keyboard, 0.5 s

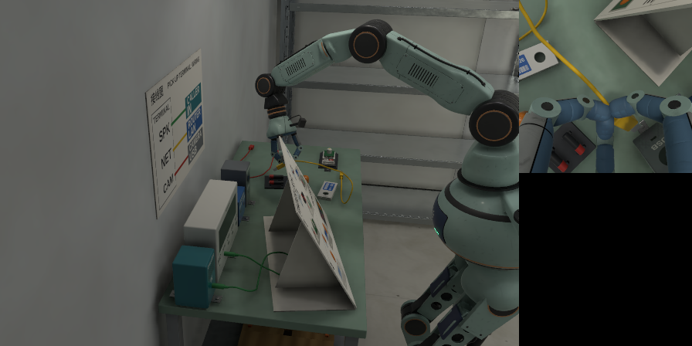R 100 668 1426, 24 89 -38, -94 11 -33, 0, tips 0 -2 131, 9 7 132, -7 3 131. Base. Camera 797, 1 44 90, 100 -1 0

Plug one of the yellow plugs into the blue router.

> a53 f73 s52 i11 e9 j5
